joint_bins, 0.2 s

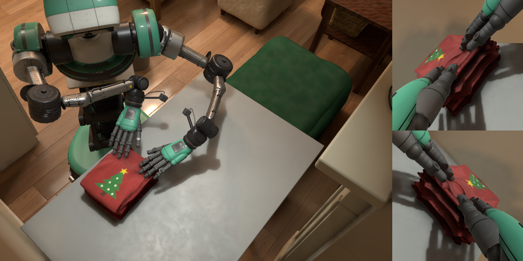R joints 115 -6 -103 110 62 -116 139, 414 79 815, 21 -12 -97, 85 -46 25, 30, tips 56 104 74, 27 144 97, 4 153 102, -18 145 98, -40 123 85. L joints 60 59 -39 100 108 -67 -52, 540 179 815, 6 -24 -97, -22 94 -25, 30, tips 56 -104 74, 27 -144 96, 4 -154 101, -18 -145 97, -40 -122 85. Torso joints 127. Base. Camera 1149 71 1952, -53 18 -83, 25 97 5

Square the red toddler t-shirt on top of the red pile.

128 126 128 127 128 127 128 73 128 128 128 128 128 128 128 128 128 128 128 128 128 128 128 127 129 129 128 129 128 127 77 128 128 128 128 128 128 129 129 128 128 128 128 128 128 128 128 128 128 128
